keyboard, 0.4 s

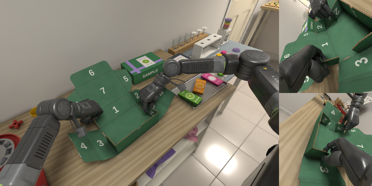R 20 546 444, -7 100 -4, -88 -8 -48, 0, tips 17 46 123, 23 57 124, 5 41 64, -10 38 59, -21 38 55. L -222 526 376, -18 97 16, -67 0 -74, 0, tips 18 -38 105, 20 -52 106, 7 -43 72, -10 -40 63, -21 -39 57. Base. Camera 585, -3 70 71, 100 4 0

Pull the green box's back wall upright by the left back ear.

L> d15 f1 s10 q1 thumb 0 -3 -1 index 0 3 -1 middle 0 0 -4 ring 0 0 -4 little 1 -1 -2
